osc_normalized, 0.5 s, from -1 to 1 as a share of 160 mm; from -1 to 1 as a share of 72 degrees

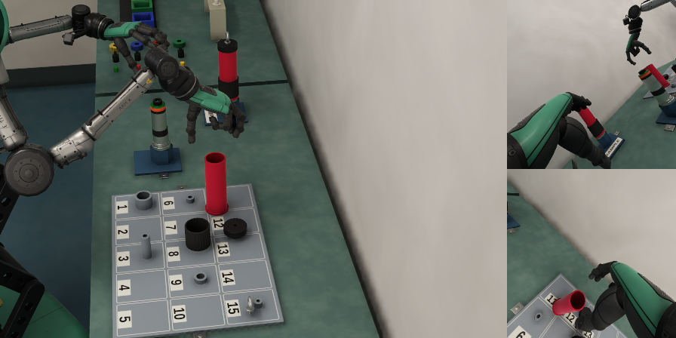R 426 -458 201, 0 0 -100, 92 -40 0, 78, tips 15 0 124, 24 90 125, 6 94 125, -10 40 66, -22 39 60. L 571 -13 156, 26 -66 -70, -26 65 -71, 96, tips 15 12 123, 21 -106 124, 4 -106 125, -12 -107 122, -28 -104 102. Base. Camera -525 -1660 1184, 54 61 -58, 75 -67 0

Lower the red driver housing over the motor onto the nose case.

[0.013, -0.009, -0.152, 0.001, 0.003, 0.000, -0.18, 0.001, 0.058, 0.001, 0.000, -0.026, -0.001, 0.000, -0.039, 0.000, 0.000, 0.000, -0.009, 0.000, 0.000, 0.000, 0.000, 0.000, 0.000, 0.000, 0.000, 0.000, -1.00, 0.000, 0.000, 0.000, 0.000, 0.000, 0.000, 0.000, 0.000, 0.000, 0.000, 0.000, 0.000, 0.000, 0.000, 0.000, 0.000, 0.000, 0.000]
